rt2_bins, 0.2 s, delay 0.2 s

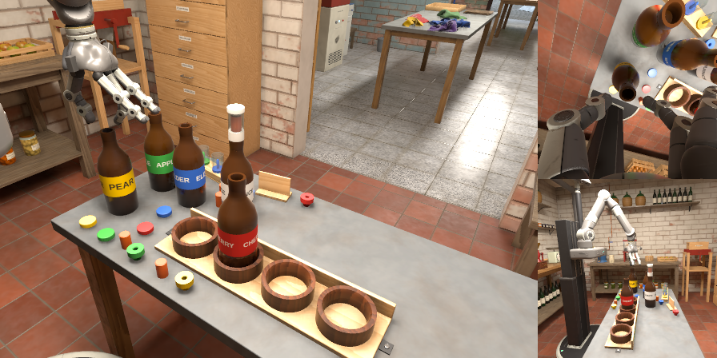R 421 147 262, 3 -5 -100, 45 -89 6, 51, tips 0 -38 176, 30 122 160, 0 36 178, -30 122 160. Camera -15 -685 612, 68 51 -52, 61 -79 3

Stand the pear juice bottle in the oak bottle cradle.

0 128 127 122 128 128 128 168 128 128 128 128 128 128 128 128 128 128 128 128
